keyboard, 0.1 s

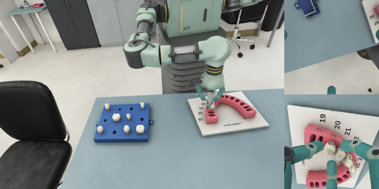R 217 526 524, 1 100 0, 31 -1 95, 34, tips 0 -24 146, 21 12 146, -22 13 146. L 597 338 469, 0 100 0, -100 0 -9, 142, tips 0 82 147, 71 -41 147, -71 -41 147. Base. Camera 628, -9 65 75, 99 13 0

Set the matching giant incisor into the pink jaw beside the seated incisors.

R> a23 r3 e1
